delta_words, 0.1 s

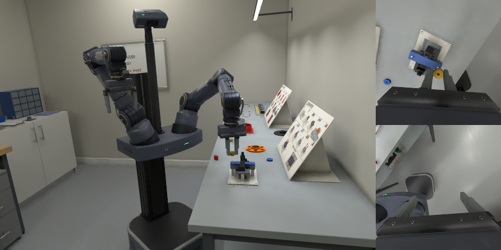R -293 183 1091, 0 100 0, -78 0 -63, 110. L 167 395 1044, 0 100 1, -99 0 -14, 24. Base. Camera 511, -1 25 97, 100 6 0

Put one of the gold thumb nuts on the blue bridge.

R away 1 tipaway 0 L right 2 down 14 away 1 tipaway 0 close 24 B500500500
